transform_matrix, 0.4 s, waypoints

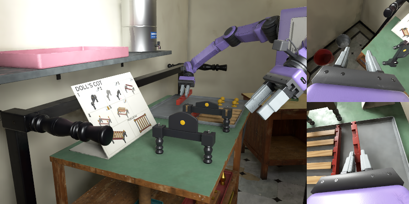R 341 -649 855, 43 56 -71, 79 -61 1, 20. L 542 259 1026, 70 -10 -71, -14 -99 0, 50. Base. Camera 964 778 1204, -28 -93 -25, -96 29 -1
right matrix: 0.428 0.792 0.434 0.341 0.562 -0.610 0.558 -0.649 0.707 0.005 -0.707 0.855; gripper: 0.020
left matrix: 0.702 -0.135 0.699 0.542 -0.096 -0.991 -0.096 0.259 0.706 0.000 -0.708 1.026; gripper: 0.050
base: 0.000 0.000 0.000

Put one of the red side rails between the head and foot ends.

right matrix: 0.433 0.788 0.438 0.339 0.559 -0.616 0.555 -0.649 0.707 0.004 -0.707 0.855; gripper: 0.000
left matrix: 0.702 -0.135 0.699 0.542 -0.096 -0.991 -0.096 0.258 0.706 0.000 -0.708 1.026
base: 0.000 0.000 -0.108
